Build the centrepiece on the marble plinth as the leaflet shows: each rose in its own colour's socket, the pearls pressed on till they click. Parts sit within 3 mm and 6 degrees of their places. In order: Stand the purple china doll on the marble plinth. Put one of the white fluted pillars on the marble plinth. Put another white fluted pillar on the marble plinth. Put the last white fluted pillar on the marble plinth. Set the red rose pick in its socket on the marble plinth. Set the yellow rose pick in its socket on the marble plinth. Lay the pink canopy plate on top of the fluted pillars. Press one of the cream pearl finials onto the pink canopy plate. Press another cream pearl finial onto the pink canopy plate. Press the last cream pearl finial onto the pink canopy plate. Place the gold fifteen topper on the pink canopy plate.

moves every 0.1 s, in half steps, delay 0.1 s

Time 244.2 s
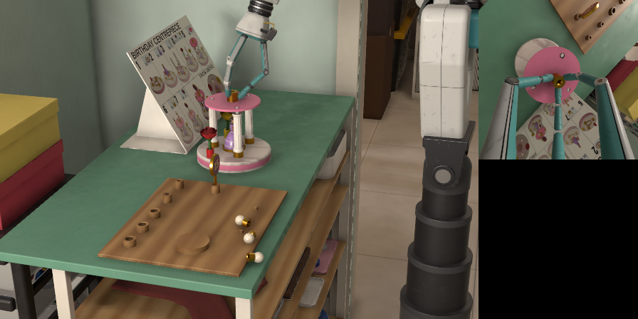C524 R498664721467593482406467504023t500481699i516509699m485508699e597589780

R502512497
hold
hold
Ri487492495m513492495
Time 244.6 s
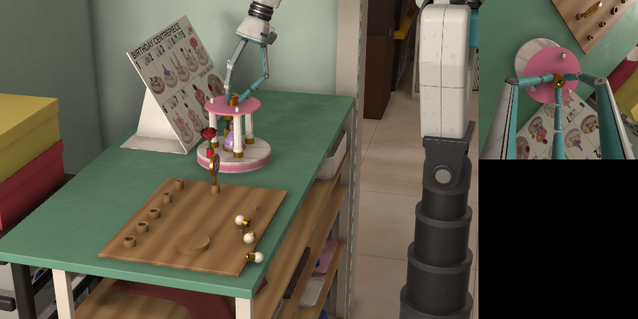C524 R498666721467593481406467504023t500482699i516509699m485508699e596590780

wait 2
R501500498t500505499i493496498m507495498
Rt500501500i499500500m501500500
Rt500499500i501500500m499500500
Rt500498500i501500500m499501500
Rt500498500i501501500m498501500
Rt500497500i502501500m498501500
Rt500497500m498501500
Rt500497500
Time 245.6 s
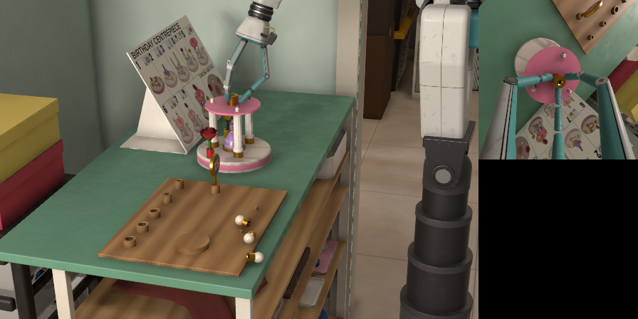C524 R498667721467593481406467505030t500479699i519511700m483510699e597590780

Rt500497500
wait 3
R502480497
R501462491501504498500
R500446468497514494500m498501500e484468488
